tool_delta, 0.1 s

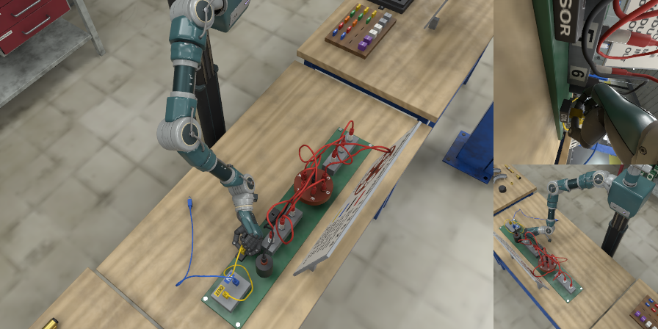R -82 1341 495, -48 49 -73, 80 -11 -59, 5, tips 16 32 107, 19 60 109, 7 45 63, -10 43 56, -22 42 51. Base. Camera 2181, -4 85 53, 100 5 0

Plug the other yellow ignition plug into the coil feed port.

R498500498501499498495t507518491i503481487m500500500r500500500l500500500 B500500500
